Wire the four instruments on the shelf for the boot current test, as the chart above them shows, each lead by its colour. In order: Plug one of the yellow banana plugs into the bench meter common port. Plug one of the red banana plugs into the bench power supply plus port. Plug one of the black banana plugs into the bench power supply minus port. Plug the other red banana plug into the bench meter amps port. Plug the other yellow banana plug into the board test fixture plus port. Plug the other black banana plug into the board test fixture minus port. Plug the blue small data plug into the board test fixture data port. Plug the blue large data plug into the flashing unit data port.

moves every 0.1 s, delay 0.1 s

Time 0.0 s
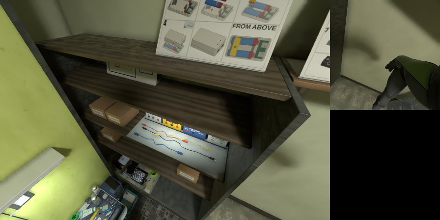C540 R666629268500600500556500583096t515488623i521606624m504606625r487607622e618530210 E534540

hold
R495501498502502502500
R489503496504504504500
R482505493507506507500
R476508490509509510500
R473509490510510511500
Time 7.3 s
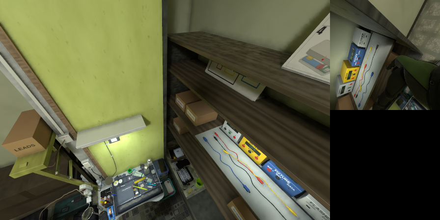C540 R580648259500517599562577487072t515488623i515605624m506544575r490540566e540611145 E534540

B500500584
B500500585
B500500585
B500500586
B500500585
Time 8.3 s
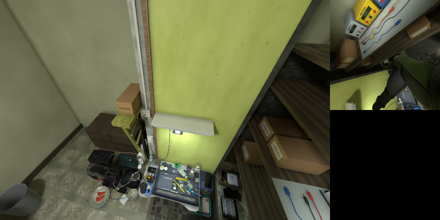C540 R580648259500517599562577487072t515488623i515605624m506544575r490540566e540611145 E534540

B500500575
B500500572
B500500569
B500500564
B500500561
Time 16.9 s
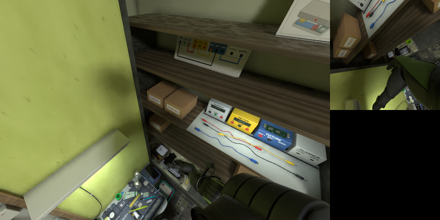C544 R503647317409517538536577552072t515488623i515605624m506544575r490540566e592610238 E467544

E406504
E437503
hold
hold
hold
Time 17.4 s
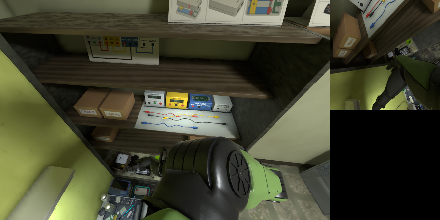C545 R461647308402517489507577563072t515488623i515605624m506544575r490540566e577610282 E438545

hold
hold
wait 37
R500501506503498497500t500502501i500494502
R500502513506496493500t500510501i500484500
R501503520509494490500t500512501i500484498
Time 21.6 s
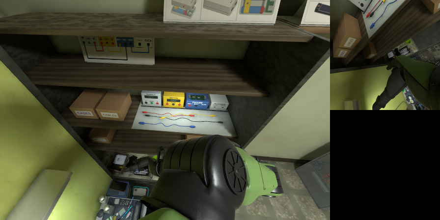C545 R460647310403521487507575566070t515489623i515602625m506544575r490540566e576609289 E437545

R502503525511494488500t500513501i500488495
R504503528511495487500i501489484
R506502529512496487500i501489485
R507502530512496486500t500501497i501490488
R509502531512497486500t500505493i501490496
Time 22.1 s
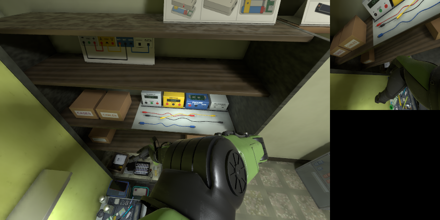C545 R463649324412546484515557581042t515503625i516578609m506544575r490540566e573599312 E437545

R511502532512499486500t500510486i500495500
R512501533512499486500t500511484i500495501
R513500534513500486500t501510487i501496500
R514500534513500486500t501509494
R515498534512501486500t501510498i500498500
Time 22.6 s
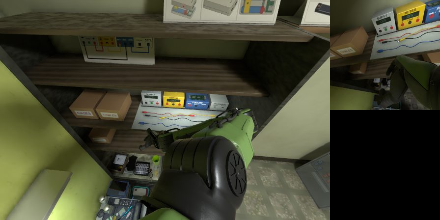C545 R470651341427568494524535591025t516516608i517569608m506544575r490540566e568588326 E437545

R517497535512502486500t500503499i501495498m500500499r500500499
R518496535512502486500t500499500i499500500m500500499r500499500
R519496535512502485500t501502500i500501500m500500499
R519494534513502485500m500500501
R520493534512502486500t500503500i500499500m500500501
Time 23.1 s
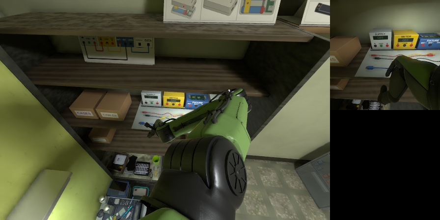C545 R481650362450585515532502595017t517524607i517567607m506544574r490540566e561574338 E437545

R520491535512503486500t500506497i501492497m500500498r500501498
R519491533512503487500t500501500i499500500m499500500r500501500
R517492527510503489500i500502501m500500501
R514493520508502491500r500500501
R509495512505502494500
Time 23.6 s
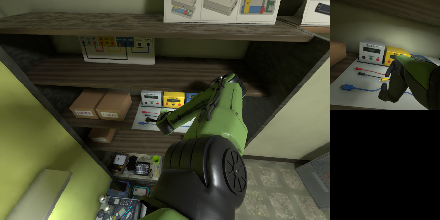C545 R491646379470589533534477591012t517528606i517566607m506543574r490540566e556566343 E437545

R504497506503501497500
hold
R500499501
hold
hold
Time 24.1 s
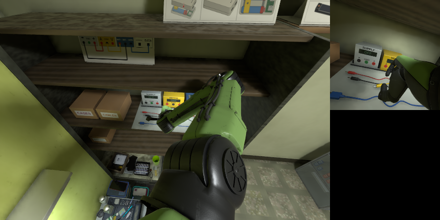C545 R494645383476589538534471590014t517527606i518567608m506543575r490540566e554564345 E437545

R502507502498499500500
R503513506497498498500
R503514509497495495500
R502512510498492493500
R501509510498490492500
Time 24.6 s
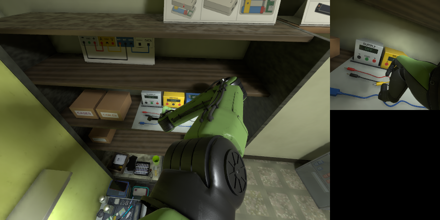C545 R495649385478591534529473592014t517527606i518567608m506543575r490540566e557569342 E437545

R500507509499490492500
R500505508499491493500
R500504506499494495500
R501502503500496497500
R501501501
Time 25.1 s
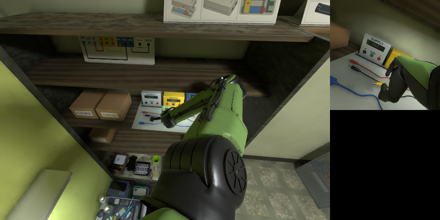C545 R496653390485595529510473596014t517527606i518567608m506543575r490540566e557568343 E437545

hold
R499500500500500500500
hold
hold
R500502502499501503500t500499500i500501500
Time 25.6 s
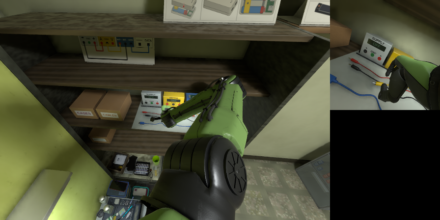C545 R496654390486595528508473596014t517527606i518567608m506543575r490540566e557567343 E437545

R501505505498502505500
R502507507497503507500
R501508507497504509500
R502509508496504509500
R502509507496503508500
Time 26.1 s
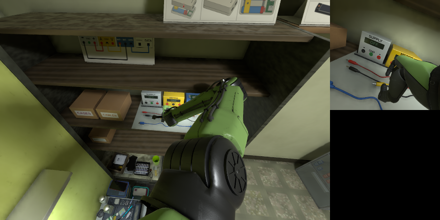C545 R496657393475594525516479596015t517526606i518568608m506544575r490540566e559571341 E437545

R501508504496501507500
R499508501495500507500
R499508500496500506500
R500507500496500505500
R500505500497499504500
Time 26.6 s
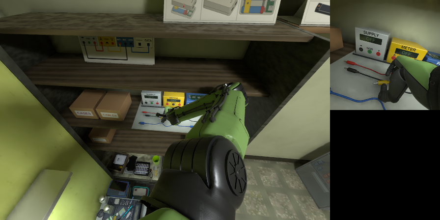C545 R496661394465592518520488597015t517526606i518568608m506544575r490540566e560573339 E437545

R500505500497499504500
R500505500497499504500
R500504500498499503500
R500502500499500502500
R500501500499500502500
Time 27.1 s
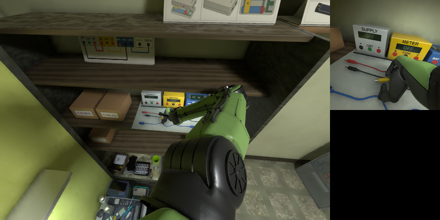C545 R496664394457590512519495598015t518526606i518568608m506544575r490540566e561574338 E437545

hold
hold
hold
Rt500505500i500495500
hold
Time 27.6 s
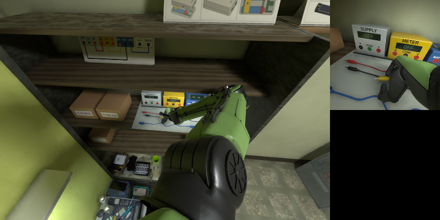C545 R496664394456589511519497598015t518526606i518568608m506544575r490540566e561574338 E437545

Ri500495500
Ri501495500
Ri501495500
Rt500502500i501495500
Rt499503500i500495500
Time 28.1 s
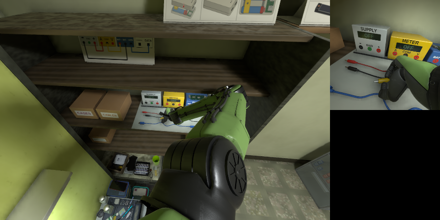C545 R496664394456589511519497598007t518530607i518560608m506543575r490540566e561574338 E437545

Rt499504500i500495500
Rt499504500i500494500
Rt500499499i501497499
Rt500503498i501496498m500500499r500500499
Rt500505498i501495497m500500497r500500497
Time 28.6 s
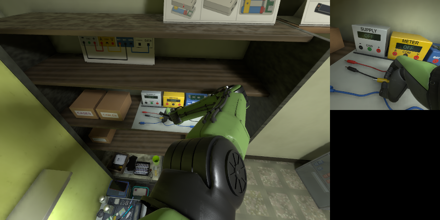C545 R496664394456589512519496598003t518532607i518556609m506543575r490540566e561574339 E437545

Rt500505499i500496498
Rt500503499i500497498m500500497r500500497
Ri501496498m500500497r500500497
Rm500500497
Rm500500497r500501498
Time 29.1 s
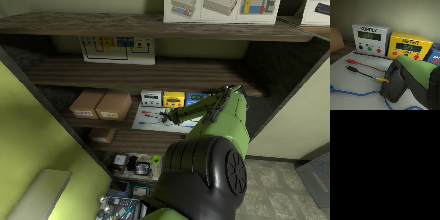C545 R496664394456589512519497598001t518534606i518556608m506544571r490540562e561574338 E437545

hold
hold
hold
hold
R500500500500500499500t500503499
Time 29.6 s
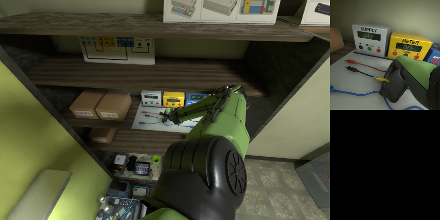C545 R496664394456589512519497598001t518534606i519556608m506544568r490541560e561574338 E437545

R500499500501500499500t500504498i501495497m500500499r500500499
R500498499501500498500i501494497m500501498
R499497499502501498500r500501498
R500497500502501498500m500501498
R500497500502501498500
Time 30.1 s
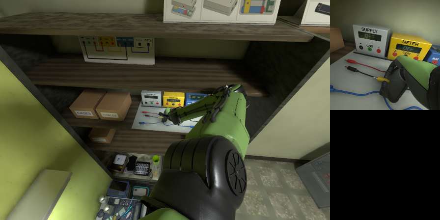C545 R496664394459590513519494598001t518534606i519556608m506544566r490542559e561574338 E437545

R500497500502500498500
R500497499502500497500
R500496499502500497500
R500496500502500497500
R500495500502500497500
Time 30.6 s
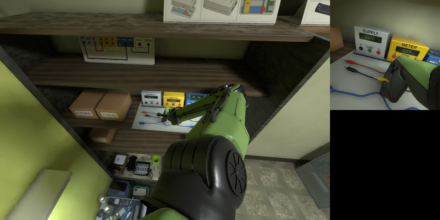C545 R496662394463592517519489598001t518534606i519556608m506545565r490542558e560573339 E437545

R499493500503501497500
R499489503505503496500
R498485506507506497500
R498483511507510501500
R499482514507514505500
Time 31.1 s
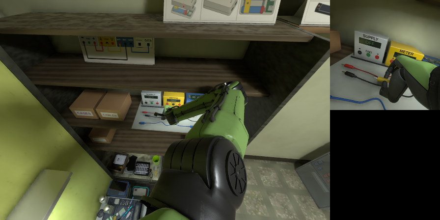C545 R496656397470591528525480595001t518534606i519556608m506545565r490542558e559573340 E437545

R500483514506516507500
R502486513505517507500m500500499r500500499
R504489512505517506500
R506491510504517506500
R508493508503518506500
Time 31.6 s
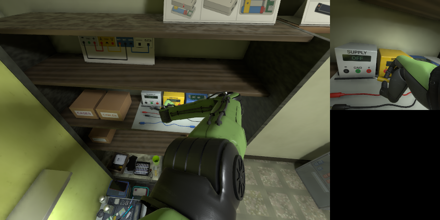C545 R497649404470585544552476582001t518534607i519555608m506545564r490542557e559582337 E437545

R508495507502518506500
R508497505502518506500
R509499504501518505500
R509500503500518504500
R509501502500518503500
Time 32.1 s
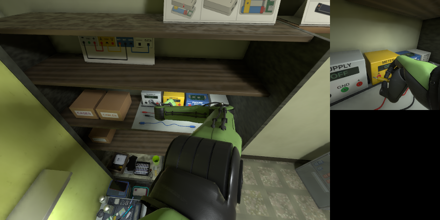C545 R501647408479580556579480558001t518534607i519555608m506545564r490542557e554593334 E437545

R509501501499518503500
R509502500499518503500
R509503499498518502500
R509504497497519502500
R508505496497518501500
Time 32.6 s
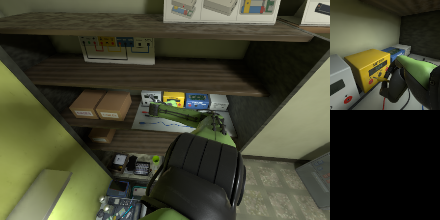C545 R507649408494580559595486528001t518534607i519555608m506545564r490542557e545603332 E437545

R508506494496518500500
R508507493495518500500
R507507492495517499500
R506507491495514499500
R505507492496511499500
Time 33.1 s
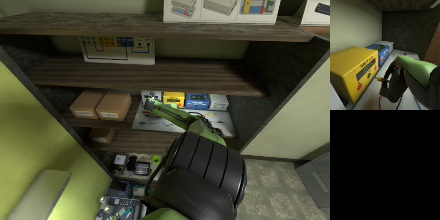C545 R512653404514586550599488493001t518534607i519555608m506545564r490542557e532608332 E437545

R503506494497508499500
R502503496498505499500
R501501498
R500501499499501500500
hold
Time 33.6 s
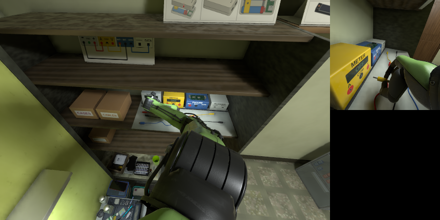C545 R514655402520587544598486483001t518534607i519555608m506545564r490542557e529609332 E437545

hold
hold
hold
hold
R501499499
hold
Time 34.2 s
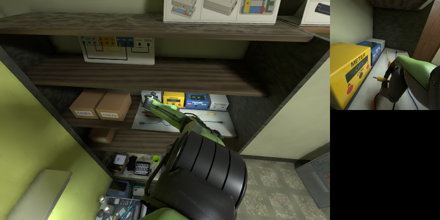C545 R514655402520588544598486483001t518534607i519555608m506545564r490542557e529609332 E437545

hold
hold
R500500504499501500500
R501501508497502501500
R501502511496503501500
R501502512495504501500
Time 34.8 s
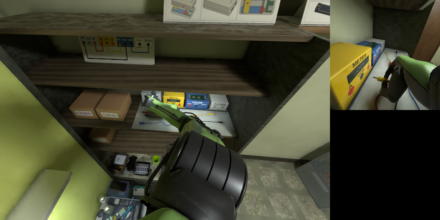C545 R514656404521589541597486481001t518534607i519555608m506545564r490542557e525608334 E437545

R502502511494504502500
R502502510494503502500
R501501511496502503500
R501500512499501503500
R501500510
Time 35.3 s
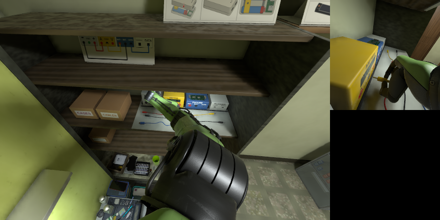C545 R515657410519593531597488477001t518534607i519555608m506545564r490542557e518604338 E437545

R501500508501499502500
R501499506
R500499504500500501500
Rt501505497
Rt501506497i501493497m500500499r500501499
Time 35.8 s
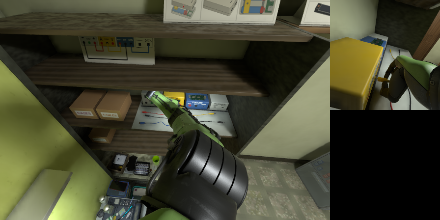C545 R515657413516594531597491477001t517534606i519556608m506545564r490542557e516603340 E437545

Ri501492496
R501500501t501507496
Rt501510495i502489494
Rt502515492i503485491
R500500501500499500500t502516491i503485490
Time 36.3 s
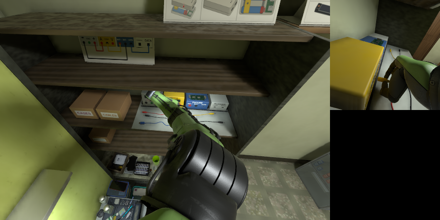C545 R515657413516594531597491477001t517534606i519555608m507545563r490543556e516603340 E437545

R501500501500498500500
R501500501i503485491
R500500501500499500500
R500500501500498500500
hold
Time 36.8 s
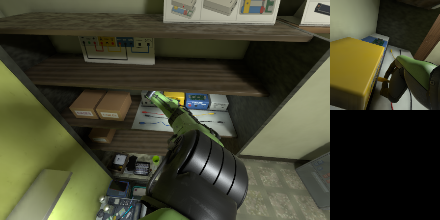C545 R515657414516594532597491479000t517534607i519554608m507545563r490543556e517603339 E437545

R500500501500498500500
hold
R500499502500498500500
hold
R500500502500498500500
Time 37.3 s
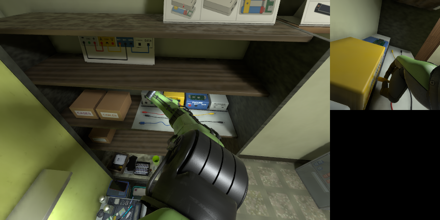C545 R515657414515594532598490482000t517534606i519554608m507545563r490543556e518603339 E437545

R501500502499498500500
hold
R500500502500498500500
hold
R500500502500498500500
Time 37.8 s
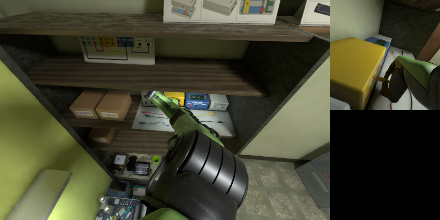C545 R515657414515594532598489486000t517534606i519554608m507545563r490543556e519604339 E437545

hold
R500499503500499500500
R500499505
R500500506500499501500
R500500507
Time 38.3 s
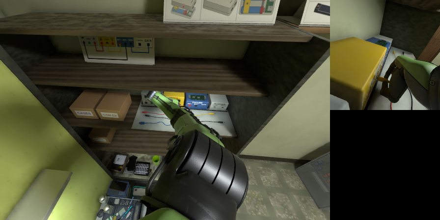C545 R516657415514594532599489487000t517534606i519555608m507545563r490543556e519604339 E437545

R500500507
R500500508500500501500
R500500508500500501500
R501500508500499501500
R501500507500499501500
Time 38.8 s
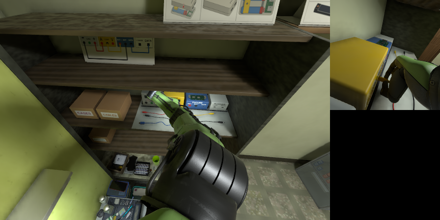C545 R515657416513594532599491487000t517535606i519555608m507545563r490543556e518603340 E437545

R501500508
R501500508500500501500t504516491
hold
R500500506
R500500504
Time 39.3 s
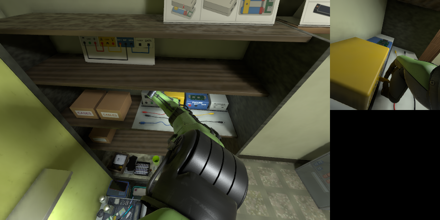C545 R516657417512594532599492487000t515535606i519555608m507545563r490543556e517602341 E437545

R500500502500499499500
R500500500
R500500499500500499500
R500500498
hold
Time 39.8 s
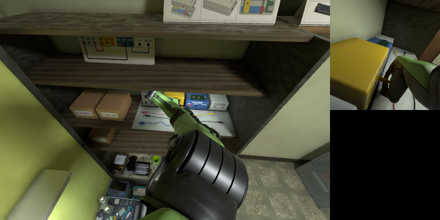C545 R515657416513594532599490488000t517535606i519555608m507545563r490543556e518603339 E437545

Rt504512494i503489493m500500499r500500499
Rt503508496i501493496
hold
hold
hold
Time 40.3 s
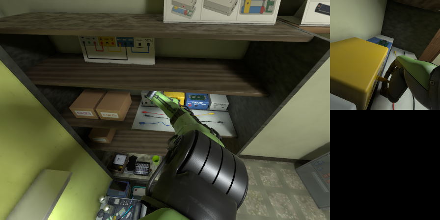C545 R515657415514594532599490488001t518534606i519555608m507545562r490543555e519603339 E437545

Rt501504498i501496498
Rt500500501i500499500
Rt500498500i500501500
Rt500497500i500503500
Rt501496500i500504499
Rt500493500i499510499m500499503r500499503
Rt499493499m500499507r500499505
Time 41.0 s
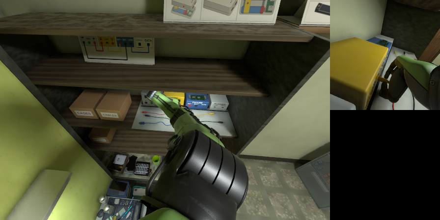C545 R515657415514594532599490488006t518531607i519558609m507545562r490543555e519603339 E437545

Rt499498499m500499509r500499505
Rm500499507r500499505
Rm500500505r500499505
R499498499499500500500t500501500r500499504
R499495498499500499500r500499503
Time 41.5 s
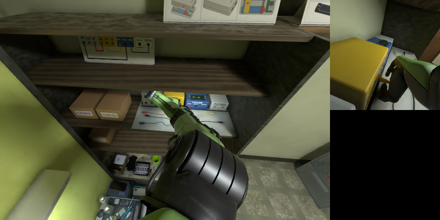C545 R515657415514594532599490488013t517527606i517567608m507543573r490541563e518603339 E437545

R499490495499500498500m500500501r500499502
R499485491498500496500
R494486492498497497500
R486491496500491499500
R479496498501487501500t499497500i499503500
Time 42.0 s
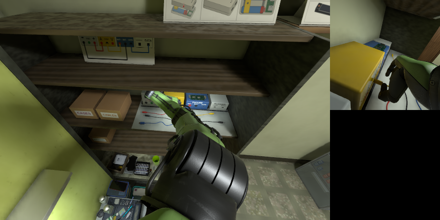C545 R514652413517594530598486490013t517527606i517567608m507543574r490540566e521603339 E437545

R475499499502485503500
R474500500502484503500t500497500
R475501499502483503500
R478501498502485503500
R483501498501489502500
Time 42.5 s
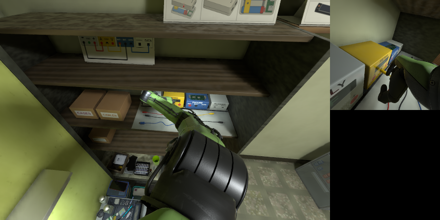C545 R501651412504593536598490518018t517524606i517570608m507543574r490540566e525606336 E437545

R489500499500493501500
R495500499
hold
hold
B500500501
B500500511
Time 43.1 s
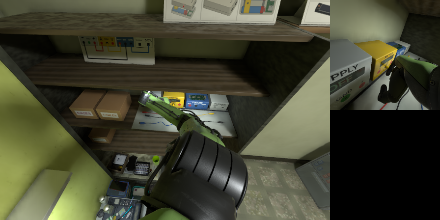C545 R496651411498593537595491529018t517524606i517570608m507543574r490540566e526607335 E437545

B500500526
R498500500 B500500537
B500500535
B500500521
hold
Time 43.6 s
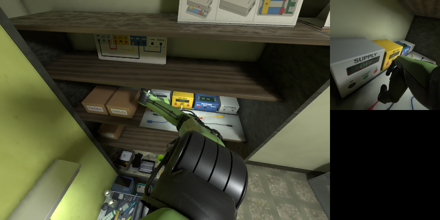C545 R496651412497593537595491529018t517524606i517570608m507543574r490540566e526607335 E437545

hold
hold
R500500500
hold
hold
